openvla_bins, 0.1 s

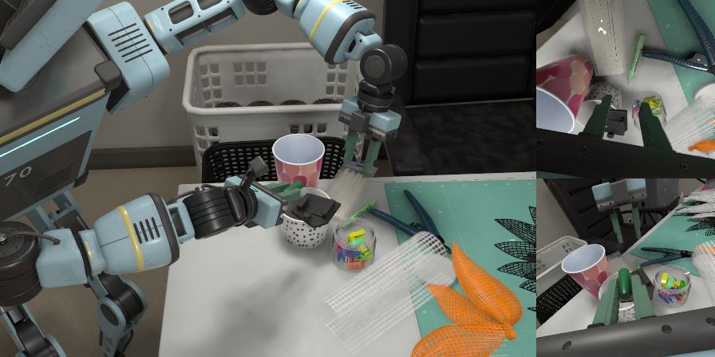R 38 24 1216, 65 -16 75, 73 42 -54, 18. L 183 -34 1331, -17 87 46, 73 42 -54, 38. Camera 957, -2 -78 -62

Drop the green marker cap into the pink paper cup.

128 128 128 128 128 128 1 113 133 116 124 126 131 88
